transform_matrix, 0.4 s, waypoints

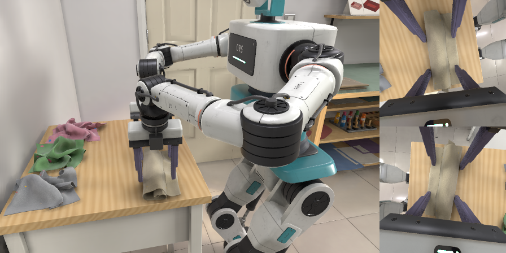R 414 35 835, -1 24 -97, 100 -5 -2, 78. L 421 146 834, 0 -17 -99, -100 5 0, 78. Base. Camera 470 790 1270, -19 -89 -41, -98 21 0
right matrix: 0.053 0.999 -0.005 0.414 0.969 -0.050 0.240 0.035 0.240 -0.018 -0.971 0.835; gripper: 0.078
left matrix: -0.048 -0.999 -0.004 0.421 -0.984 0.048 -0.172 0.146 0.172 -0.004 -0.985 0.834; gripper: 0.078
base: 0.000 0.000 0.000

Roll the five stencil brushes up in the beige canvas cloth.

right matrix: 0.052 0.999 -0.003 0.414 0.969 -0.050 0.241 0.038 0.240 -0.016 -0.971 0.818
left matrix: -0.048 -0.999 -0.003 0.421 -0.984 0.048 -0.172 0.144 0.172 -0.005 -0.985 0.816
